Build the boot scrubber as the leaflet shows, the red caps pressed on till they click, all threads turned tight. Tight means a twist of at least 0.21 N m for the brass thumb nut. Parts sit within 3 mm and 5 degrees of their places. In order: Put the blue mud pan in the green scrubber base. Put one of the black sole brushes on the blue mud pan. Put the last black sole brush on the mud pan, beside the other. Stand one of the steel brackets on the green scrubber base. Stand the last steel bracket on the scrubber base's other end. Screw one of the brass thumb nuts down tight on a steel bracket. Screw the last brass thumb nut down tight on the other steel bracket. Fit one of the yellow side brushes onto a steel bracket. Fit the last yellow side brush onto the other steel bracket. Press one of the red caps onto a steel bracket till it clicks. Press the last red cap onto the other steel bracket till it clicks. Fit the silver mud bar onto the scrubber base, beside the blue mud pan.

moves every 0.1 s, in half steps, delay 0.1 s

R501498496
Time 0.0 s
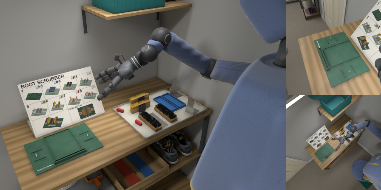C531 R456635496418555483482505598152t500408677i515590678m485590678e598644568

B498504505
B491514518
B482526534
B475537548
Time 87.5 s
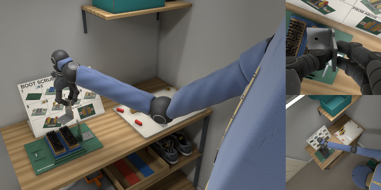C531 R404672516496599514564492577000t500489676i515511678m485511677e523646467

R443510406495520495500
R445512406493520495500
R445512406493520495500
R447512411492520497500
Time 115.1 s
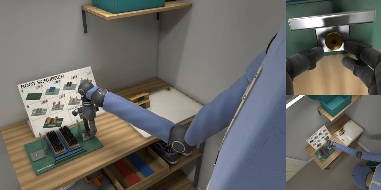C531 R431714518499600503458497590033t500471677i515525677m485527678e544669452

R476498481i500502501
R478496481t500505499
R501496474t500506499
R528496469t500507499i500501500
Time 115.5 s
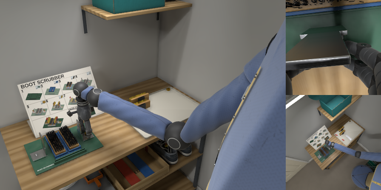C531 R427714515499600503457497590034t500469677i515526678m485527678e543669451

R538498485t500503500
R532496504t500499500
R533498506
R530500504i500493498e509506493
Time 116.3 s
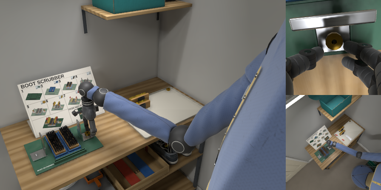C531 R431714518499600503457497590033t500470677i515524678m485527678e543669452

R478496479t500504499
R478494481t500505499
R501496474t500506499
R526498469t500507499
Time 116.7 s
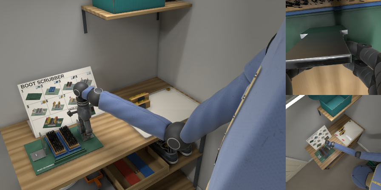C531 R428714515499600503457497590035t500469677i515526678m485527678e543669450

R536498484t500503499
R532496504t500499500
R535498508
R530498504i500493499
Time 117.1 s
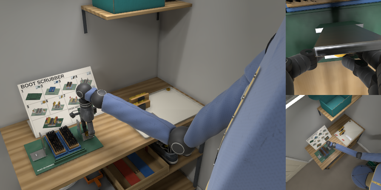C531 R434714513498600503457497590034t500473676i515532679m485527678e548673448

R498498518i500491498
R462496533i500491498
R458496517i500495499
R473498491i500501500
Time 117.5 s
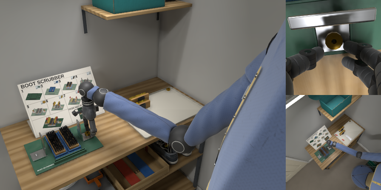C531 R431714518499600503457497590033t500470677i515524677m485527678e543669452

R476498479
R478498481t500505499
R501498474t500506499
R528498469t500506499
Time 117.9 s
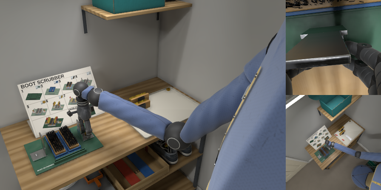C531 R427714514499600503457497590034t500469677i515526678m485527678e542669450

R538498485
R534496504t500499500
R533498506
R530500504i500493499
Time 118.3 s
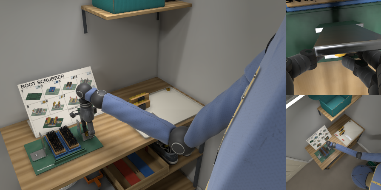C531 R434714513498600503457496590034t500473676i515532679m485527678e548673448

R496498518i500491499
R462496533i500490498
R458496517i500495499
R475498491i500501500
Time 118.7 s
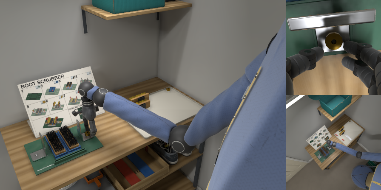C531 R431714518499600503457497590033t500470677i515524678m485527678e544669452

R478496479
R478496481t500505499
R501496474t500506499
R528498469t500507499i500501500
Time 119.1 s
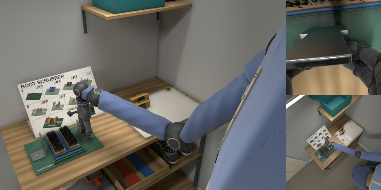C531 R428714514499600503457497590034t500469677i515526678m485527678e543669450

R536498484t500503499
R532498504t500499500
R533500508i500495499
R530498504i500493499
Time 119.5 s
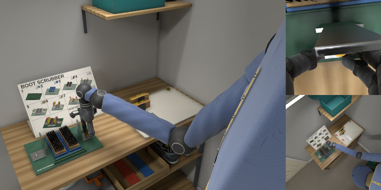C531 R434714513498600503457496590034t500473676i515532679m485527678e548673448

R498498518i500491499
R462496531i500491498
R458496517i500495499
R473498491i500501500
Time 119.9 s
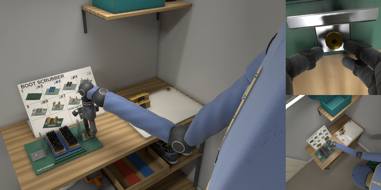C531 R431714518499600503457497590033t500470677i515524678m485527678e544669452

R478496481
R478496481t500505499
R501496474t500506499
R528498467t500506499i500501500
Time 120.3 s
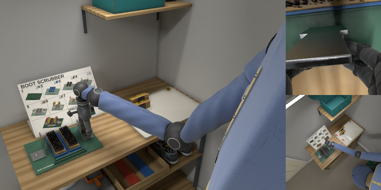C531 R428714515499600503457497590034t500469677i515526678m485527678e543669450

R538498483
R532498504t500499500
R533500508i500494499
R534500500i500492498
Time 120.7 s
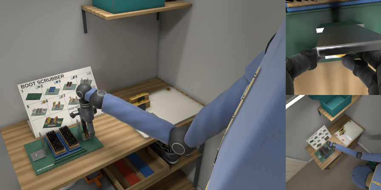C531 R434714513498600503457496590034t500473676i515533679m485527678e548673448

R523498495i500491498
Ri500489498
Ri500489498
Ri500488497
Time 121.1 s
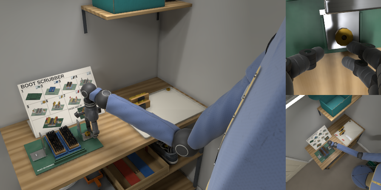C531 R438714513498600503458497591034t500472676i515531679m485527678e550674448

Ri500488497
Ri500488497
Ri500487497
Ri500487496
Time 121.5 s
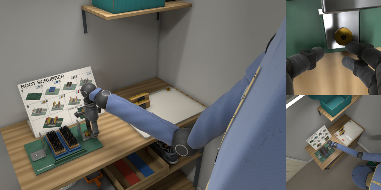C531 R438714513499600503458497591033t500472676i515530679m485527678e550674448

Ri500487496
Ri500487496
Ri500487496
hold
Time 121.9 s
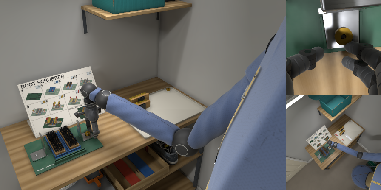C531 R438714514499600503458497591033t500472676i515528679m485527678e550674448

R483496506i500486496
R458496527
R451494524
R464494499
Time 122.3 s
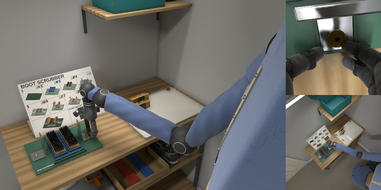C531 R433714517499600502458498591036t500465678i515518676m485527678e544669451

R474496485t500511498i500501501
R474496485t500514498i500509503
R488496480t500516497i500510503
R516496472t500517496i500508502
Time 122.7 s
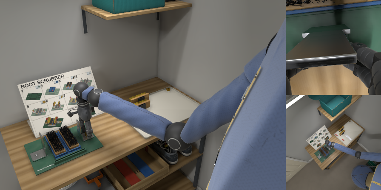C531 R428714514500600502457498590039t500462679i515520677m485527678e542668451

R531498480t500517496
R532498500t500509497
R533498508t500497501
R536498503t500493502i500494499
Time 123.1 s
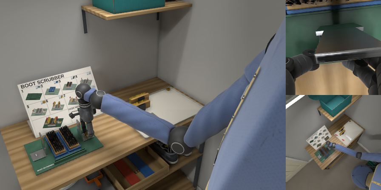C531 R433714513498600503457497590027t500480674i515532679m485527678e548672448

R511498509t500493502i500492498
R472498529t500496501i500490498
R456496527i500492498
R468498502i500498500
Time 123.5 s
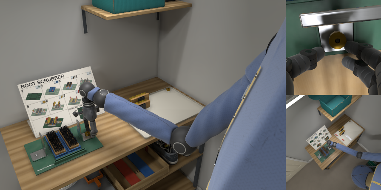C531 R432714517499600503457497590034t500470677i515525678m485527678e544669452

R478500483i500502501
R476496481i500503501
R491498477t500505499i500502500
R518498468t500506499
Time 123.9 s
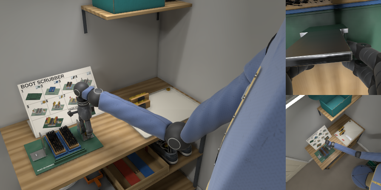C531 R428714515499600503457497590035t500469677i515526678m485527678e542668451

R535498476t500504499
R535498496
R533498508t500499500
R536500505t500498501i500493499
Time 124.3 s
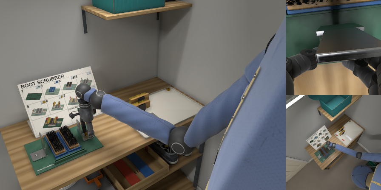C531 R433714512498600503457496590033t500474676i515533679m485527678e548672448

R513498512i500491498
R474496531i500489498
R456496527t500499500i500491498
R468498500t500503499i500499500
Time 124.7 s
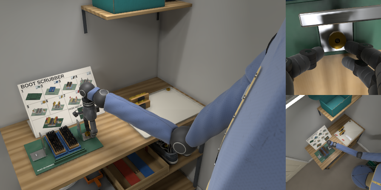C531 R433714517499600502457497590035t500469678i515525678m485527678e544669452

R478500483i500502501
R476496481t500505499i500503501
R491498477
R518498468t500506498
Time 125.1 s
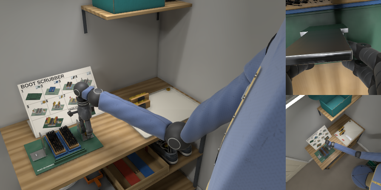C531 R428714515499600503457497590035t500469677i515525678m485527678e542668451

R535498476t500505499
R535498496t500500499
R533498508t500498501
R536500503i500493498
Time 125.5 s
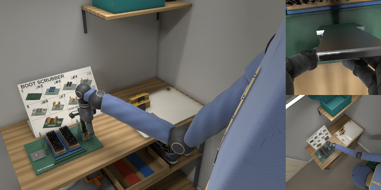C531 R433714512498600503457496590033t500474676i515533680m485527678e548672449

R513498512i500491498
R474496531i500488497
R458496527i500490497
R468498500t500503499i500498499
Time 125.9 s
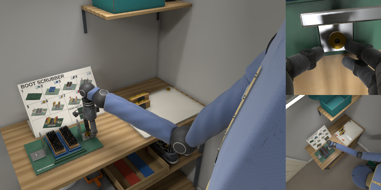C531 R432714517499600503457497590034t500469677i515525678m485527678e544669452

R478500483i500502501
R474496481t500504499
R491496479t500505499i500503501
R518498468t500506499
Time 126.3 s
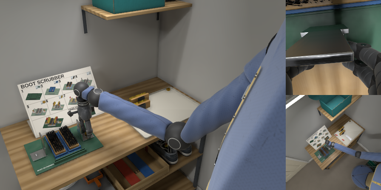C531 R427714515499600503457497590035t500469677i515525678m485527678e542668451

R535498476
R535498496t500499500
R533498508
R540500505i500494499
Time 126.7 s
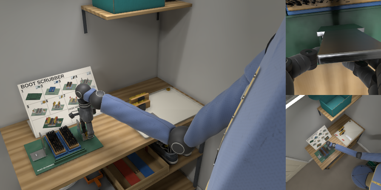C531 R433714512498600503457496590034t500473676i515533679m485527678e548672449

R512498498500500500500t500499500i500490498
R465492494502500500500i500489498
R450492494504492501500i500488497
R470494494502480500500i500488497
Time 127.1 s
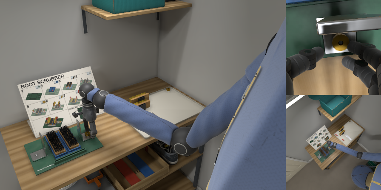C531 R431714513498600504457496590033t500472676i515529679m485527678e546671450

R494498497500472500500i500498499
R502496498500470502500i500503501
R504498499500468502500i500504501
R504500499500464500500
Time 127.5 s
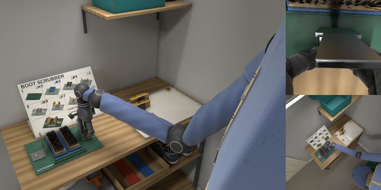C531 R430714513497600504440495579031t500472676i515524677m485527678e545671448

R500500498500472500500
hold
hold
Rm500499500
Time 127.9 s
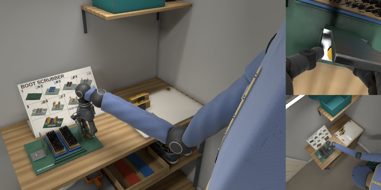C531 R430714513496600503428495569032t500472676i515526678m485527678e544671448

R502498498502502500500t500508500i500491500m500490499
R502498498502506500500t500511500i500489500m500488500
R500500498500512500500t500508500i500493500m500494500
R501500496500516500500t500502498i500498498m500497498
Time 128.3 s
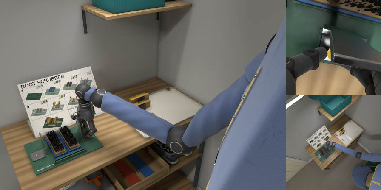C531 R430714513496600503431495572019t500479677i515520679m485520679e545671448

R501502496500524500500t500511494i500491495m500491495
R501502496500530500500t500521489i500484492m500483492
R501498496500534500500t500521490i500483494m500482493
R501498496500538500500t500522490i500482494m500481493
